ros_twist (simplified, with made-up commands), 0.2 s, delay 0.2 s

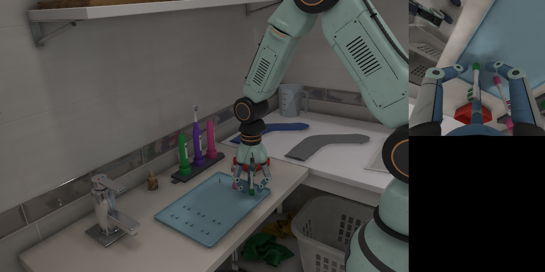R 389 -23 34, 0 0 -100, 99 11 0, 38, tips 0 -27 147, 24 13 147, -24 14 147. Base. Camera -75 696 573, 61 -69 -39, -76 -65 -6

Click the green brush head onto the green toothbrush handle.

twist: {linear: {x: 0.000, y: 0.000, z: 0.000}, angular: {x: 0.00, y: 0.00, z: 0.00}}
gripper: {position: 0.013}
thumb: {thumb_x: 0.000, thumb_y: 0.018, thumb_z: 0.000}
index: {index_x: -0.017, index_y: -0.009, index_z: 0.000}
middle: {middle_x: 0.017, middle_y: -0.009, middle_z: 0.000}
cmd_vel: {linear: {x: 0.000, y: 0.000}, angular: {z: 0.00}}
